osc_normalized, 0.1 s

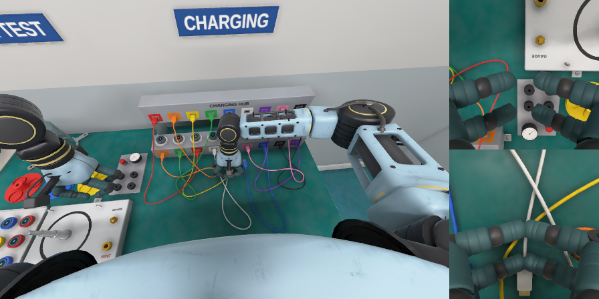R 348 -43 788, -25 2 -97, 10 100 0, 0, tips 19 -5 109, 19 6 110, -19 6 109, -19 -6 109. L 268 303 945, -20 0 -98, 0 100 0, 14, tips 19 15 109, 19 -15 109, -19 -15 109, -19 15 109. Base. Head -6 57. Camera 122 -6 1331, 53 -5 -84, -10 -100 0

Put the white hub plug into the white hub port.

[0.001, 0.009, 0.068, 0.000, 0.000, 0.000, 1.00, 0.000, 0.000, 0.000, 0.000, -0.006, -0.006, 0.000, -0.006, -0.006, 0.000, 0.007, -0.006, 0.000, 0.000, 0.000, 0.000, 0.000, 0.000, 0.75, 0.000, 0.000, 0.000, 0.000, 0.000, 0.000, 0.000, 0.000, 0.000, 0.000, 0.000, 0.000, 0.000, 0.000, 0.000, 0.000, 0.000]
